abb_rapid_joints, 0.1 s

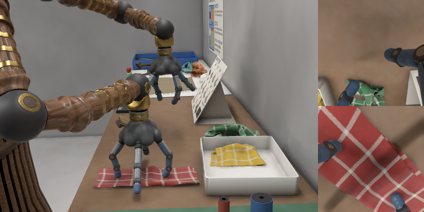R joints 64 48 -116 118 41 -92 64, 465 -150 19, 0 0 -100, 100 -1 0, 131, tips 0 -79 180, 141 0 161, 0 72 180, -141 0 161. L joints 61 76 -108 122 68 -82 15, 539 247 164, 1 -1 -100, -65 76 -1, 70, tips 0 45 179, 146 0 158, 0 -45 179, -146 0 157. Torso joints 459. Base. Camera 589 -1220 522, -5 97 -26, 100 5 -4
T_ROB_R: MoveAbsJ [63.9,47.6,-116.2,118.1,41.3,-91.5,64.4], vmax, fine, tool0;
T_ROB_R: g_MoveTo 130.9;
T_ROB_R: Set_thumb [0.0,-78.6,180.1];
T_ROB_R: Set_index [141.4,0.1,161.2];
T_ROB_R: Set_middle [-0.3,71.9,180.0];
T_ROB_R: Set_ring [-141.3,-0.1,161.5];
T_ROB_L: MoveAbsJ [60.9,76.3,-108.2,121.9,68.2,-81.9,15.0], vmax, fine, tool0;
T_ROB_L: g_MoveTo 70.4;
T_ROB_L: Set_thumb [0.0,45.1,179.1];
T_ROB_L: Set_index [146.0,0.1,157.6];
T_ROB_L: Set_middle [-0.2,-44.9,179.0];
T_ROB_L: Set_ring [-146.3,-0.1,157.3];
Set_torso [459.2];
Set_base [0.0,0.0,0.0];

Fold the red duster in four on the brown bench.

T_ROB_R: MoveAbsJ [63.9,47.5,-116.3,117.7,41.2,-91.3,64.2], vmax, fine, tool0;
T_ROB_R: g_MoveTo 171.8;
T_ROB_R: Set_thumb [0.0,-96.2,178.0];
T_ROB_R: Set_index [145.4,0.1,157.8];
T_ROB_R: Set_middle [-0.3,97.6,177.3];
T_ROB_R: Set_ring [-145.3,-0.2,158.0];
T_ROB_L: g_MoveTo 70.2;
T_ROB_L: Set_thumb [0.0,45.2,179.1];
T_ROB_L: Set_index [145.7,0.1,158.0];
T_ROB_L: Set_middle [-0.3,-45.0,178.9];
T_ROB_L: Set_ring [-146.3,-0.1,157.5];
Set_base [0.0,-0.1,0.0];
